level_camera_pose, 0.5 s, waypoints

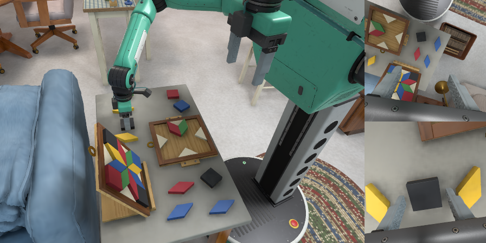R -194 693 720, -1 100 0, 23 1 -97, 69. L 141 260 440, -1 100 1, 44 1 -90, 79. Camera 724, 3 69 72, 100 -5 0
R452673430499600500523501403069 L535565360499600501544501410079

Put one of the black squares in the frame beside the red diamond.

R451675430499600501523501403069
